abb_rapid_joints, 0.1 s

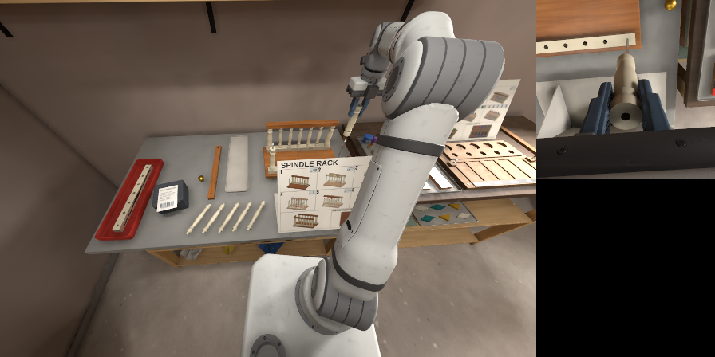R joints 12 26 76 0 78 -21, 627 -123 334, 1 1 -100, 15 -99 0, 25. Torso joints 482. Base. Camera -2 156 706, 62 5 -79, 8 -100 0
MoveAbsJ [12.3,26.0,75.6,0.4,78.2,-21.0], vmax, fine, tool0;
g_MoveTo 24.7;
Set_torso [481.9];
Set_base [0.0,0.0,0.0];

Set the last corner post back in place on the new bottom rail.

MoveAbsJ [12.6,25.7,77.6,0.3,76.6,-21.2], vmax, fine, tool0;
g_MoveTo 0.3;
